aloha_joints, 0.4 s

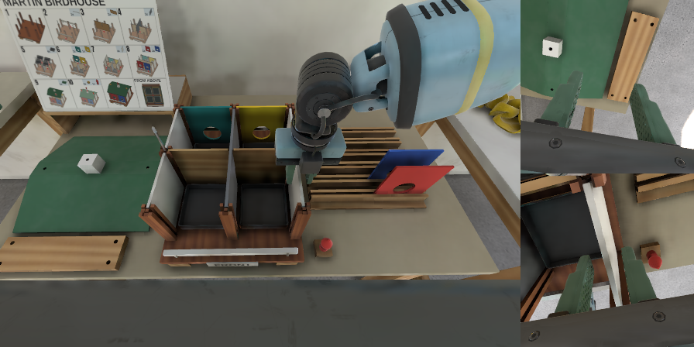R joints 136 24 -117 112 -78 67 81, 432 -83 932, 0 1 -100, 1 -100 -1, 30. L joints 148 72 -101 107 -74 107 -52, 424 410 1103, -1 1 -100, -100 -2 1, 50. Torso joints 419. Base. Head 0 56. Camera 179 0 1315, 57 0 -83, 0 -100 0
[2.590, 1.257, -1.771, 1.873, -1.294, 1.862, -0.916, 0.46, 2.382, 0.414, -2.034, 1.957, -1.357, 1.165, 1.407, 0.28, 0.419, 0.000, 0.000, 0.000, -0.002, 0.970]

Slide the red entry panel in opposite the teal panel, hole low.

[2.587, 1.257, -1.772, 1.874, -1.295, 1.859, -0.916, 0.46, 2.493, 0.511, -1.962, 1.955, -1.220, 1.292, 1.245, 0.28, 0.420, 0.000, 0.000, 0.000, -0.002, 0.970]
